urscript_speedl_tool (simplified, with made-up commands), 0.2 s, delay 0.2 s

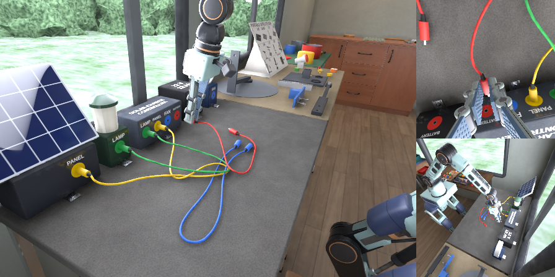R -35 276 680, -20 97 11, -48 1 -88, 12. Base. Camera 338, 2 46 89, 100 -3 0

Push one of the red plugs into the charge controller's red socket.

speedl(in_tool([-0.058, -0.028, 0.017, 0.00, 0.00, 0.00]), a=5)
rq_move(244)
set_base([0.000, 0.000, 0.00])
